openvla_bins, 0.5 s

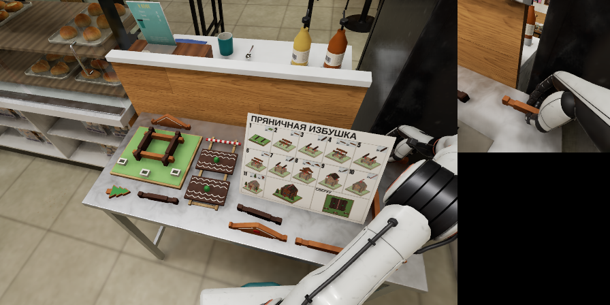R 570 9 949, -25 50 83, 25 -79 56, 15, tips 22 48 176, 34 84 178, 9 84 178, -14 57 94, -30 56 84. Base. Camera 837, -9 -60 -80

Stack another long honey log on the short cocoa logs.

117 109 106 128 128 128 0 129 137 125 127 122 126 127 123 126 128 128 122 129 130 123 128 128 128
